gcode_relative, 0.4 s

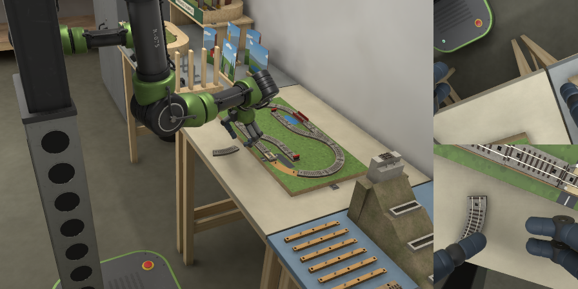R 427 -55 910, 9 4 -99, 44 -90 1, 36, tips 0 -27 129, 12 26 131, -12 26 131. L 262 270 974, 0 1 -100, 50 87 0, 116, tips 0 67 145, 12 -66 146, -12 -66 146. Base. Camera -168 -1045 1663, 38 74 -55, 90 -43 4

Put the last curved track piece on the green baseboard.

T1 G91 G1 X-20.5 Y27.0 Z-23.7 A-0.3 B2.9 C-18.5 S35.5
T2 G91 G1 X0.2 Y0.3 Z-0.1 A0.0 B0.0 C0.0 S116.1
